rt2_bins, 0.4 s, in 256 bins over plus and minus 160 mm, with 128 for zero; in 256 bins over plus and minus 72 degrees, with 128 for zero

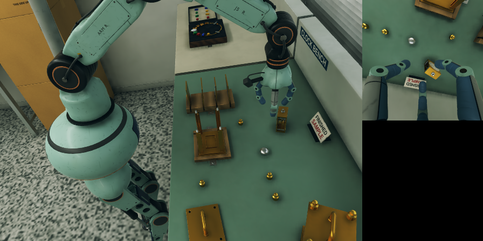R 539 -258 163, -2 0 -100, 57 82 -1, 59, tips 0 -38 147, 32 19 147, -32 19 147. Base. Camera 121 -826 755, 15 73 -66, 93 -34 -17

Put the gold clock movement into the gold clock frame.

0 167 141 96 127 128 121 149 128 128 128 128 128 128 128 128 128 128 128 128
